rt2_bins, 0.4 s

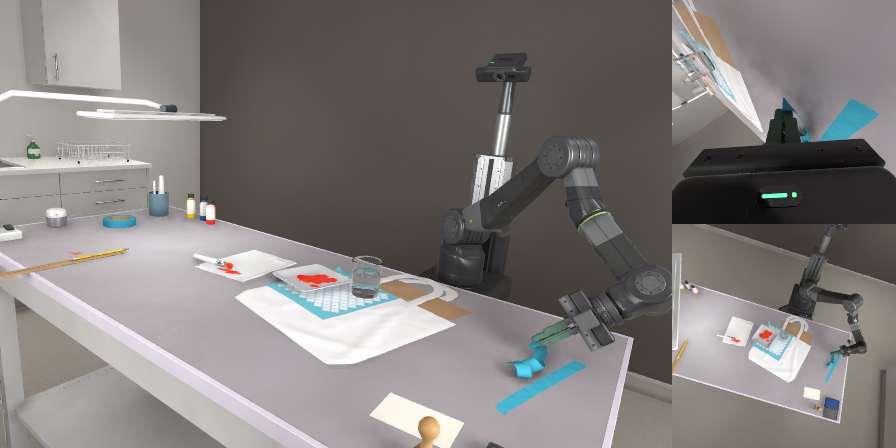R 518 346 36, 29 -72 -63, 12 68 -72, 2. Camera 1458 490 450, -79 -57 -23, -59 80 7

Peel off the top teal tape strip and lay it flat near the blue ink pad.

0 121 129 127 128 128 128 255
